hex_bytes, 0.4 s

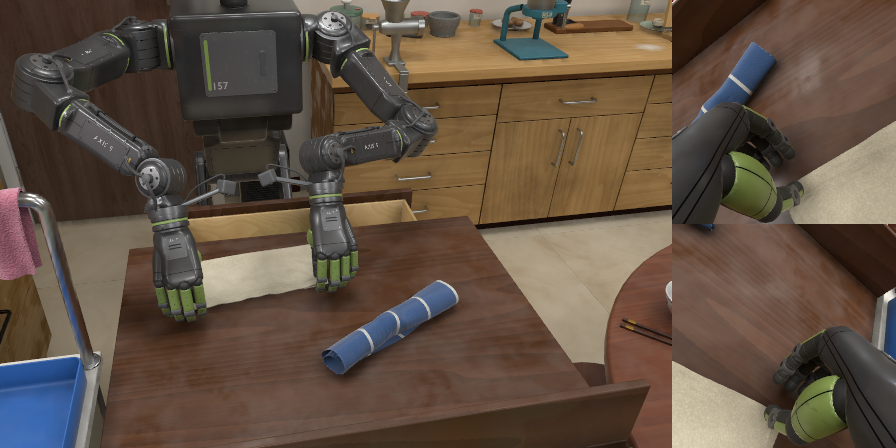R -229 681 794, 4 100 9, 28 7 -96, 21, tips 15 28 124, 21 65 125, 4 65 126, -13 65 122, -27 67 109. L -20 680 868, -8 100 5, -28 -7 96, 23, tips 15 -28 124, 21 -66 125, 4 -66 125, -13 -66 122, -28 -68 109. Base. Camera 1496, 1 54 84, 100 -1 0

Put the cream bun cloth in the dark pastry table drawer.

7ED8047107B88197A99F98007D380080082D80080082D80080082E80080082D8008317FF6E285E7B09612167FF9318028016CC8027FF6D08057FF6CB8017FC6EF7E0800800800
